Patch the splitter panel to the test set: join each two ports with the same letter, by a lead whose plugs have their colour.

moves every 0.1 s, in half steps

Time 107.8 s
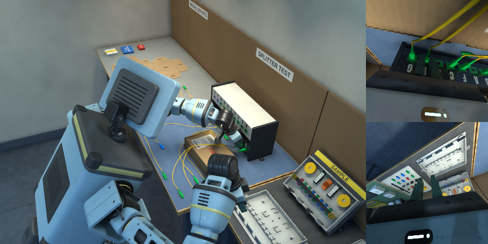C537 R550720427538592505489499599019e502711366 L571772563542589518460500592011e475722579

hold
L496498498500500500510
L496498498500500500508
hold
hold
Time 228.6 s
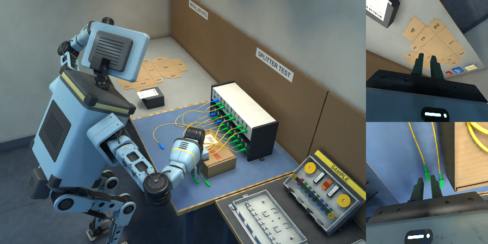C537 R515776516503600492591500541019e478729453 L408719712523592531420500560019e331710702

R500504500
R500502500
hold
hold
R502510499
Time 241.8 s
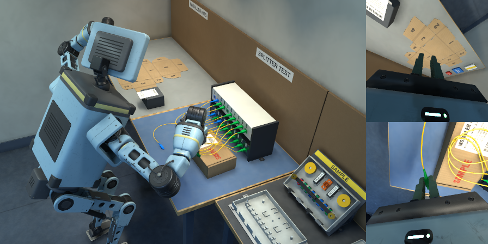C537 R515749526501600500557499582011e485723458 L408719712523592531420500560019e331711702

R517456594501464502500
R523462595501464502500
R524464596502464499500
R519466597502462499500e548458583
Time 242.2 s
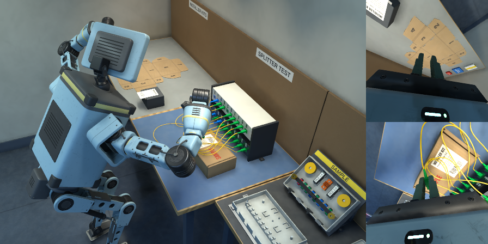C537 R519741547500600501532499595011e499714475 L408719712523592531420500560019e331711702

R516478599502462499500e541462583
R515494602501464497500e536468586
R520510601500464500500
R527516597500464500500
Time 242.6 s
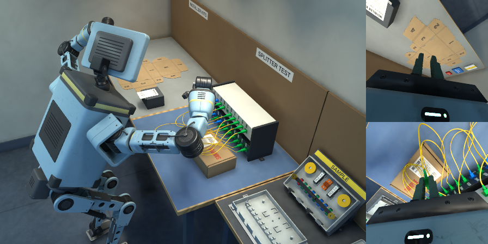C537 R523740569499600500505500600011e507707494 L408719712523592531420500560019e331711702

R539522591502464499500
R551522586502464499500
R562522579502464499500e513500584
R570520572501464497500e508496587
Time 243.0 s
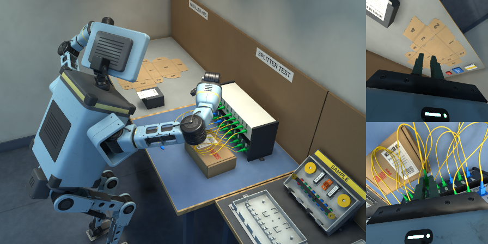C537 R534744587498600501478499597011e511707514 L408719712523592531420500560019e331710702

R569514560501466497500
R565512549501472497500
R555506534501482497500
R542502521499492498500
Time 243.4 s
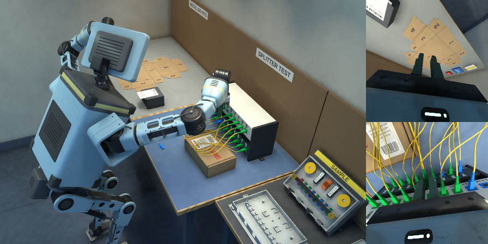C537 R546746597499600501461499592011e512708530 L408719712523592531420500560019e331710702

R525500510
R512500504
hold
R502500499
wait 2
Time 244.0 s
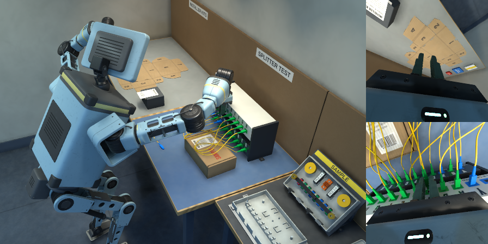C537 R549747599499600501460499592011e511708534 L408719712523592531420500560019e331710702

hold
R504500502
R509500504
R510500505
R510500505
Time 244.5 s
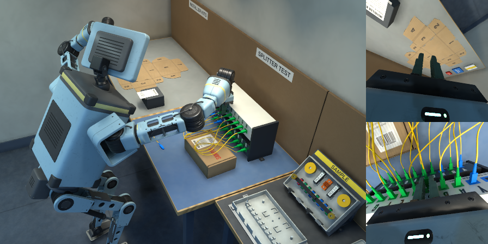C537 R551747599499600501460499592011e511708536 L408719712523592531420500560019e331710702

R512500504
R514500503
R515500505
R517500504
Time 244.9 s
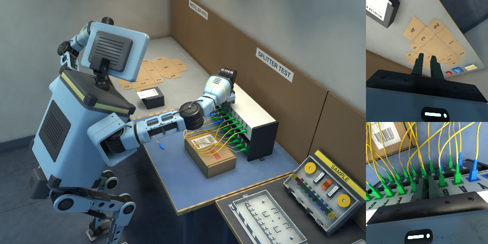C537 R553746600498600500460499592011e510708539 L408719712523592531420500560019e331710702

R519500504
R519500504
R517500504
hold
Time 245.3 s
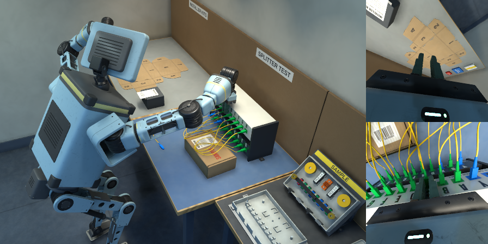C537 R554746601497600500460499591011e509708542 L407719711524592531420500560019e331710702

hold
hold
R511502502
R507502500
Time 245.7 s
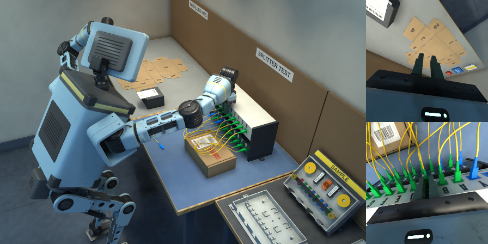C537 R554746601497600500460499592011e510708541 L407719712524592531420500560019e331710702

R502502499
R497502499
R496502498
hold
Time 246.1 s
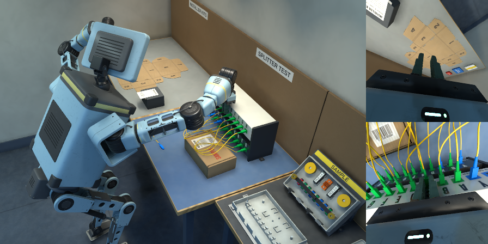C537 R554747601499600501460499592011e510708539 L408719712523592531420500560019e331710702

hold
R500500500500500500500
hold
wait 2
R499500498500500500510
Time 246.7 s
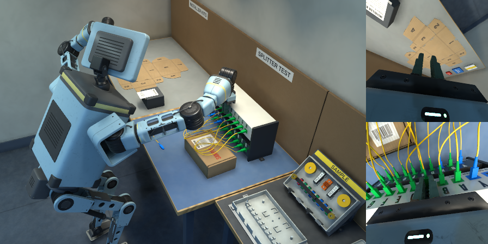C537 R554747601500600501460499592011e510708539 L408719712523592531420500560019e331710702

R499500498500500500508
hold
hold
R498498501
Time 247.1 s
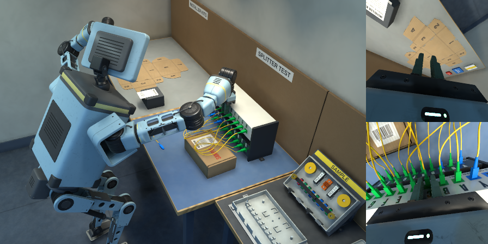C537 R554747601500600501460499592019e510708538 L408719712523592531420500560019e331710702

R494486499500502500500
R491468496500504500500
R477452491502516496500
R461442487504528491500
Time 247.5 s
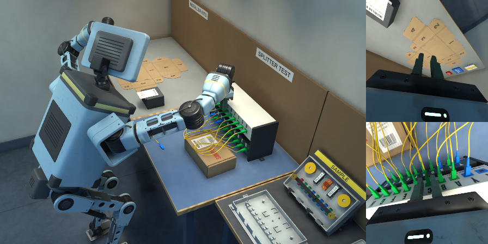C537 R550739599502600502468499595019e510705536 L408719712523592531420500560019e331710702

R443450482502534489500
R427472478502536489500
R421496477502536489500
R420510475502536489500
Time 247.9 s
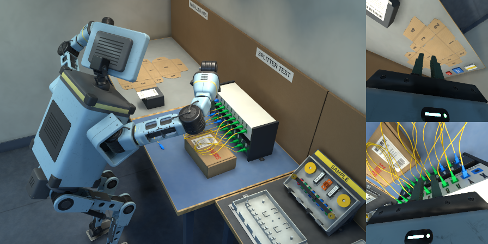C537 R534734594513599502494499600019e510702523 L408719712523592531420500560019e331710702

R420522475500536488500e498496456
R420530475498536489500e497494469
R422536479498536489500
R424542478498536489500
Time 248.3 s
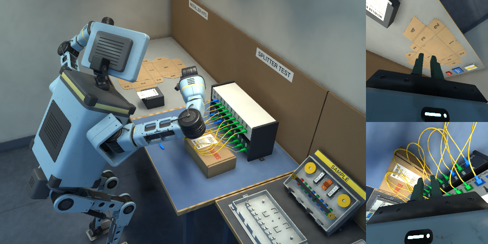C537 R518741589522597496521499598019e510701516 L408719712523592531420500560019e331711702

R427542478496536491500
R428544477495538492500
R429546479494538490500
R429548479494536490500e499494529
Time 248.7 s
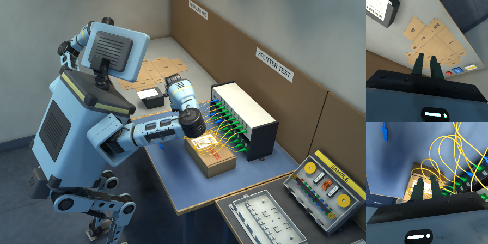C537 R502750584528595485547500588019e510701518 L408719712523592531420500560019e331710702

R430550480494536490500
R432550479492538491500
R432550479492538491500e495488551
R434550478492536491500e488478555
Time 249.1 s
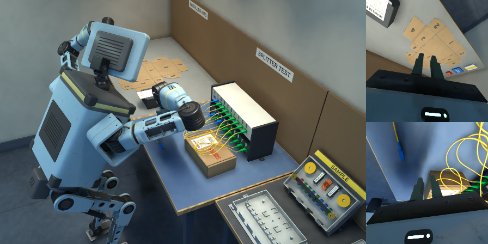C537 R488761579530591472569500572019e510700527 L408719712523592531420500560019e331710702

R435552480490536492500e491494560
R435552480490536495500e493514564
R442548483492530495500e495520555
R453542485493524497500e496518543
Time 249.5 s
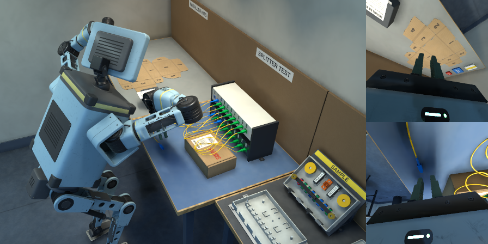C537 R475772575526588459584500554019e508701540 L408719712523592531420500560019e331710702

R467528490496514498500
R482516495
R492506498
R497502499501500502500
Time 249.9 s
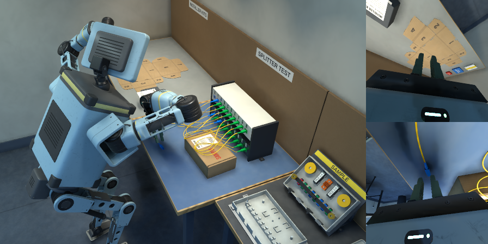C537 R471775574525587457586500551019e507703545 L408719712523592531420500560019e331710702

hold
hold
hold
hold
R506514498499498498500
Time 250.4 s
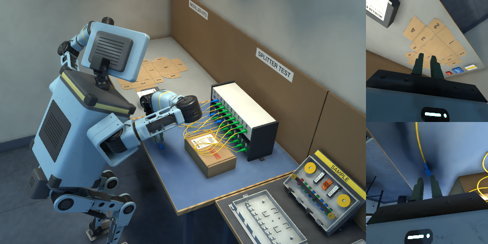C537 R471775574525587457586500551019e507703544 L408719712523592531420500560019e331710702

R511528498497496499500
R509534499
R504530500500498500500
R500520500
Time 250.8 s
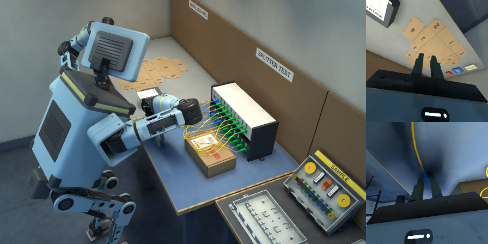C537 R473782574526587457585501552019e508707545 L408719712523592531420500560019e331710702

R500510500
hold
hold
R500500500500500500481
hold
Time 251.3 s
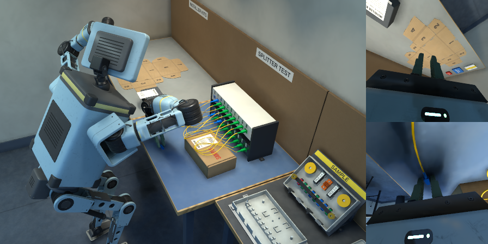C537 R473783574526587457585500552013e508708546 L408719712523592531420500560019e331710702

hold
hold
hold
hold
R505486508500498500500
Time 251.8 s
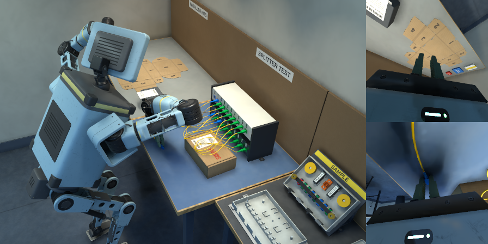C537 R473783574526586457585501553011e508708546 L408719712523592531420500560019e331710702

R513470520500494500500
R521454536500482500500
R527442547500470500500e487462506
R532434551501464497500e484456505
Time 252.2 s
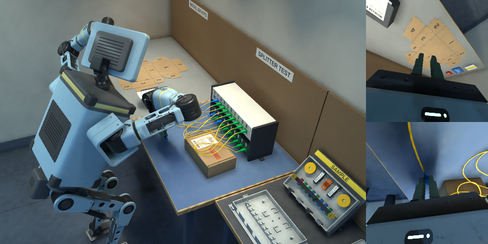C537 R478772582532587462575501566011e507702546 L408719712523592531420500560019e331710702

R533432552502462499500e486460500
R536434553500462500500
R536436553500462500500
R536436553501462497500
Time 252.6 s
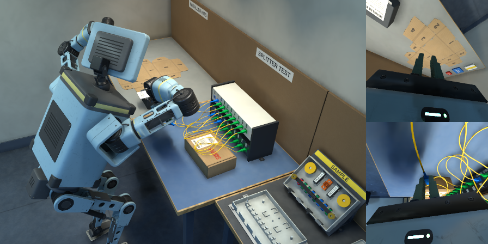C537 R485757594542587473554500584011e504695546 L408719712523592531420500560019e331711702

R539438553501462497500
R543440553500462500500
R546444554500462500500
R552450555502462499500e494484494
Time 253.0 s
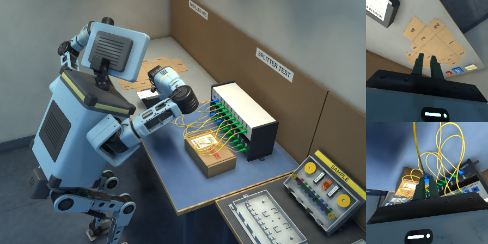C537 R494745605548587486528500596011e503691545 L408719712523592531420500560019e331711702

R557458556502462499500
R565474553499462498500
R571490552499460498500
R575500550500460500500
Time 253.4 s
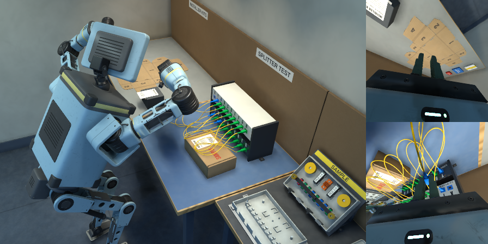C537 R507740616550587498504501600011e503691544 L408719712523592531420500560019e331710702

R577508546502462499500
R577516543502462499500
R576520541501462497500
R570522536499466498500
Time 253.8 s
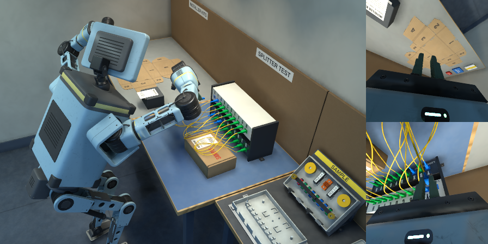C537 R525743626548586513472500596011e506697543 L408719712523592531420500560019e331710702

R562520529500470500500e508520497
R550514523502480499500
R537508517502490499500
R521504510500496500500
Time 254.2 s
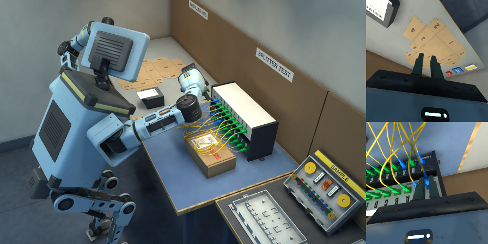C537 R535746631546587520461500592011e507701543 L408719712523592531420500560019e331710702

R510500505
hold
hold
hold
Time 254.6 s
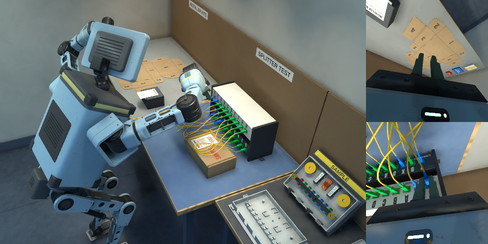C537 R536746631546587520460500592011e507701544 L408719712523592531420500560019e331710702

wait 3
R505500504
R510500505
R512502507
R510502505
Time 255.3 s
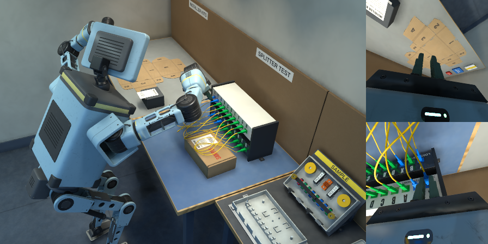C537 R537746632546587520460500592011e507702545 L408719712523592531420500560019e331710702

R509500504
R509502504
R508502502
hold
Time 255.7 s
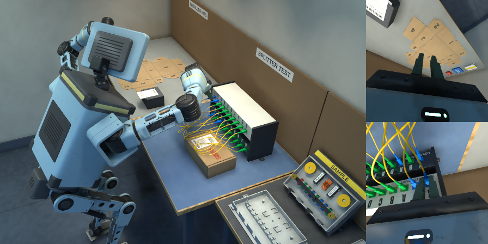C537 R538746633546587520460500592011e507702546 L408719711523592531420500560019e331710702

hold
R514502503
R519502504
hold
hold
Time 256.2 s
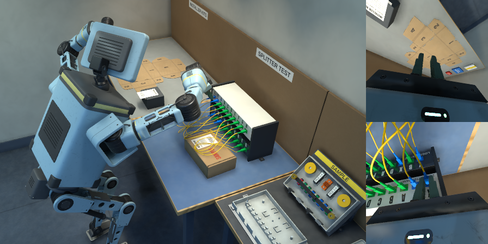C537 R539746633545587519460500592011e507702546 L407719711524592531420500560019e331710702

R515502502
hold
R518502503
R521502503
R527500504
hold
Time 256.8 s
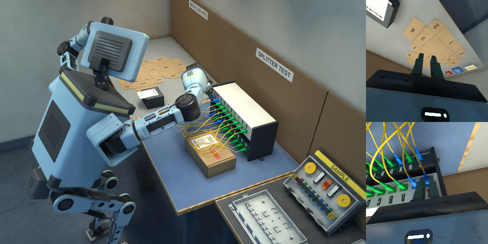C537 R539745633544588519460500591011e507703547 L407719711524592531420500560019e331710702

hold
hold
hold
hold
R513502499
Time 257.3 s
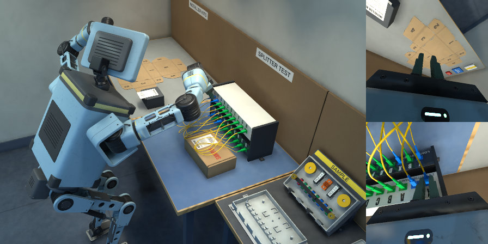C537 R540745634544588520460500591011e507703547 L407719712524592531420500560019e331710702

R509502499
R502502499
R498502497
R496502498
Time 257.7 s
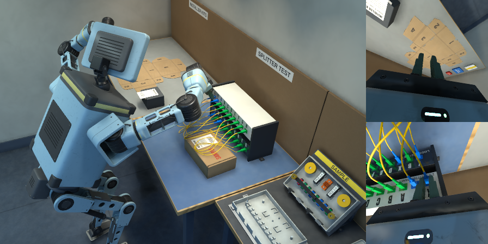C537 R540746634546587520460500592011e507702546 L408719712523592531420500560019e331710702

hold
hold
R499500498500500500500
hold
hold
hold
R500500500
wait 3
R500500500500500500510
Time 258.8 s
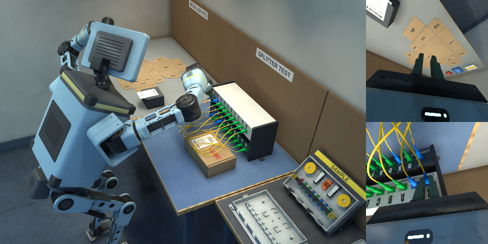C537 R540746634546586520460500592011e507703546 L408719712523592531420500560019e331710702

R500500500500500500508
hold
hold
R496496498
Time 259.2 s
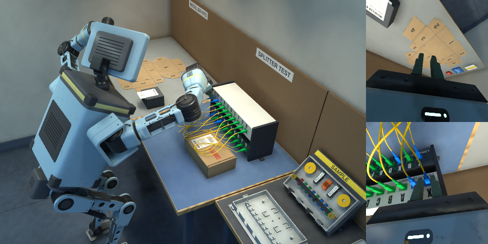C537 R540746634546586520460500592019e507703546 L408719712523592531420500560019e331710702

R488486493498500501500
R477470486
R462452474
R452438462501500502521
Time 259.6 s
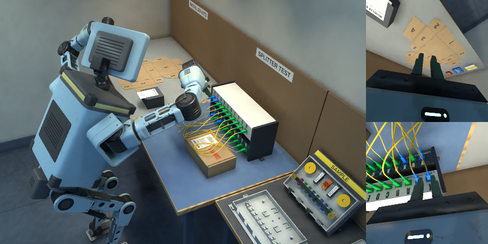C537 R534738629546587520460500592019e507699543 L408719712523592531420500560019e331710702

R446436449
R447444439
R449454431
R450462425
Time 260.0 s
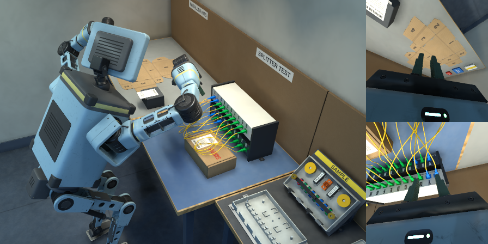C537 R524727618546586520460500592040e506692531 L408719712523592531420500560019e331710702

R453470419e495480429
R457480418
R464488426
R474496441e500510452
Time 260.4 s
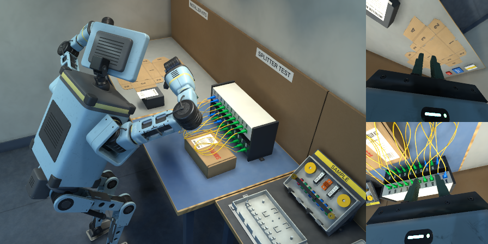C537 R514722599546586520460500592040e506690516 L408719712523592531420500560019e331710702

R485498462e504516473
R494502483e506516491
R497500495
hold
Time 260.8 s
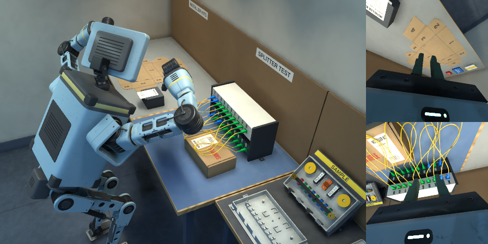C537 R512722595546587520460500592040e506693512 L408719712523592531420500560019e331710702

hold
hold
hold
hold
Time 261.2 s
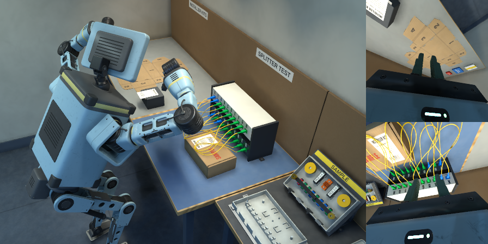C537 R512722595546587520460500592040e506693512 L408719712523592531420500560019e331710702

hold
hold
hold
hold
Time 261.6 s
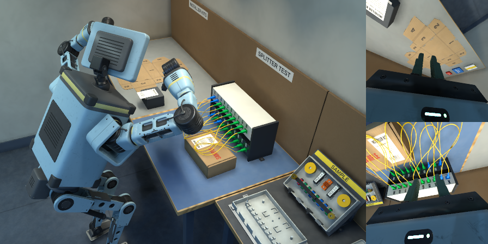C537 R512722595546587520460500592040e506693512 L408719712523592531420500560019e331710702

done
